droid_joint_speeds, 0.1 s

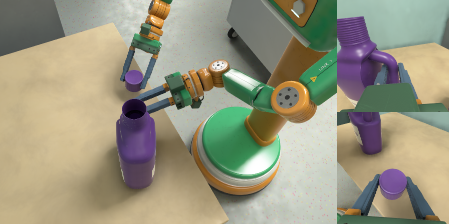R joints 36 51 -87 71 26 13 -147, 430 -176 59, 62 51 -59, 64 -77 0, 57. L joints 48 8 -101 78 148 70 -71, 494 -17 178, 96 -13 -25, -14 -99 0, 24. Torso joints 715. Camera 639 364 834, -28 -44 -85, -89 46 6

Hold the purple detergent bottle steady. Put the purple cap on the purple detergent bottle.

[1.63, 0.62, -1.44, 0.83, -0.64, 0.10, 1.13, 0.41, -0.01, 0.00, 0.00, 0.00, -0.01, 0.00, 0.01, 1.00, 0.000]
